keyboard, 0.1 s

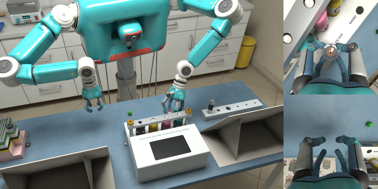R -231 708 745, 0 100 0, 86 0 -51, 38, tips 0 -26 123, 26 0 123, 0 26 123, -26 0 123. L 121 749 745, -27 91 -33, -95 -30 -4, 35, tips 0 24 123, 25 0 123, 0 -24 123, -23 0 122. Base. Camera 838, -1 65 76, 100 2 0

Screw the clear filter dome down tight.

L> e7 x15
